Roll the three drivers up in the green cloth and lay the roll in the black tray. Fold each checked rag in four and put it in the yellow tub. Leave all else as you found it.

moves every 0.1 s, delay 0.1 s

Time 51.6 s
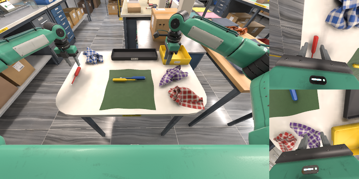C553 R555594381500600499501501600045e623554318 L404606389501600500600499505045e366552302 E500552

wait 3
L501498499
hold
hold
L501499499
hold
L501500499
L501502499
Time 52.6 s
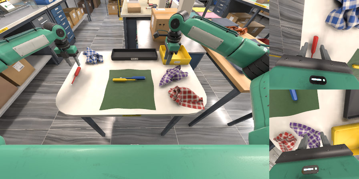C553 R555594381500600499501501600045e623554318 L404606389500600500600500505045e366552302 E500552

L501506499
L502511500
L502516500500501501497
L502517500
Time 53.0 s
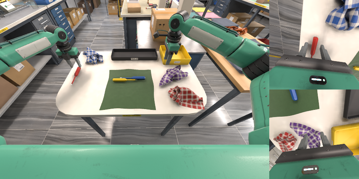C553 R555594381500600499501501600045e623554318 L405611389500600500600500504043e366554303 E500552

L502516500500500500500
L502513499
L502509499
hold
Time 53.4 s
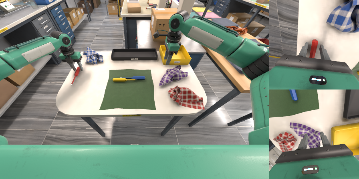C553 R555594381500600499501501600045e623554318 L405617389500600500600500504042e367557303 E500552

hold
L500499499
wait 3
L501498499500500500495
hold
